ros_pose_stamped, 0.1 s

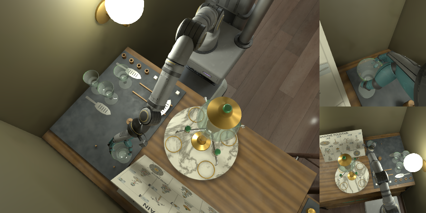R 708 40 115, 49 28 -82, 50 -87 0, 56, tips 13 7 104, 20 78 105, 6 74 105. Base. Camera 729 252 1044, -27 -21 -94, -61 79 0
pose: {position: {x: 0.7084, y: 0.0398, z: 0.1151}, orientation: {x: -0.922, y: -0.247, z: -0.289, w: 0.077}}
gripper: {position: 0.0561}
thumb: {thumb_x: 0.0130, thumb_y: 0.0073, thumb_z: 0.1045}
index: {index_x: 0.0197, index_y: 0.0776, index_z: 0.1055}
middle: {middle_x: 0.0055, middle_y: 0.0745, middle_z: 0.1052}
base: {forward: 0.0000, left: 0.0000, turn_left: 0.000}

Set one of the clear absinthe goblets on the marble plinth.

pose: {position: {x: 0.7085, y: 0.0395, z: 0.1324}, orientation: {x: -0.922, y: -0.247, z: -0.289, w: 0.077}}
gripper: {position: 0.0413}
thumb: {thumb_x: 0.0149, thumb_y: 0.0331, thumb_z: 0.1004}
index: {index_x: 0.0196, index_y: 0.0701, index_z: 0.1063}
middle: {middle_x: 0.0047, middle_y: 0.0618, middle_z: 0.1036}
base: {forward: 0.0000, left: -0.0001, turn_left: 0.000}
